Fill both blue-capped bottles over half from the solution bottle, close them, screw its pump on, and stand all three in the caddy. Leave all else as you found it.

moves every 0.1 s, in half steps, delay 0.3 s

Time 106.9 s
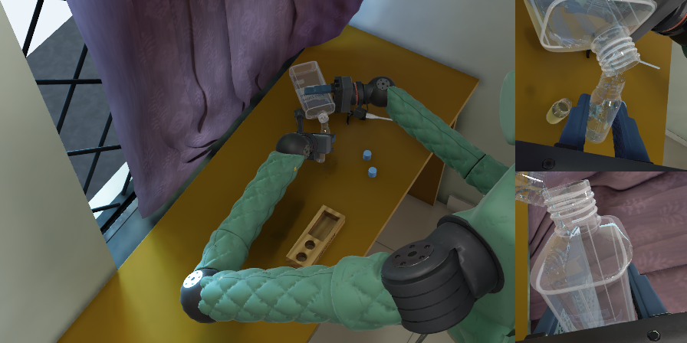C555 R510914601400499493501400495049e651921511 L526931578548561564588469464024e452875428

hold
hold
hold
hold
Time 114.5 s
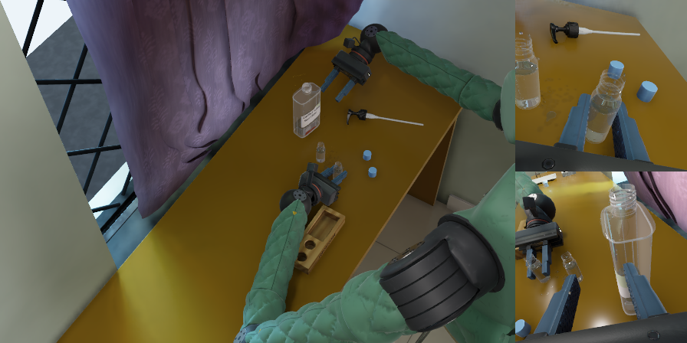C555 R529932615436540434428498569048e649891558 L535958567562531572576500435024e478905408

R531506433527492478500
R531506433527492476500
R530506431527492476500e538486509
R529506433527492478500
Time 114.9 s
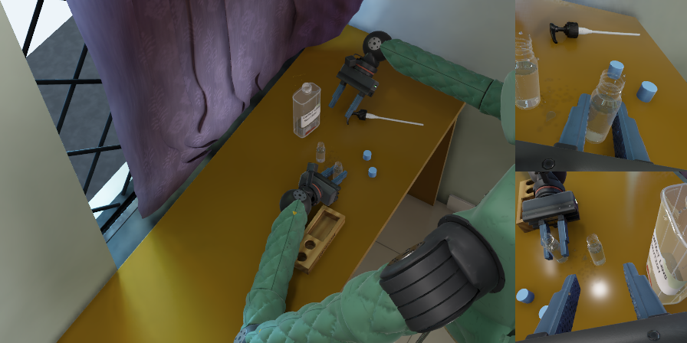C555 R535934602447560441424497565048e665892556 L535958567562531572576500435024e478905408

R531506435529492478500
R530508441527492478500
R530512445527490478500
R531516451527488480500
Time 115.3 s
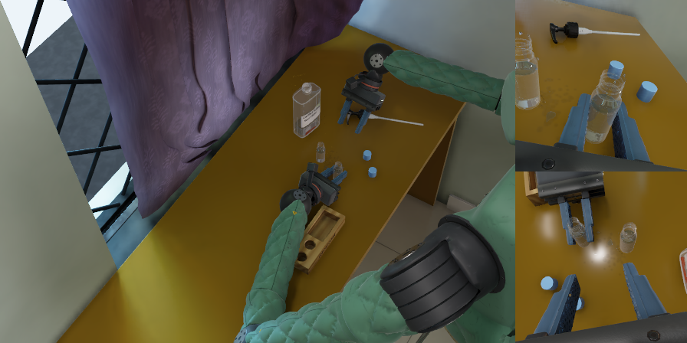C555 R542936587463581454420498560048e676890556 L535958567562531572576500435024e478905409

R532518457530486482500
R531524465530484482500
R532528469528482482500
R531528475528482484500
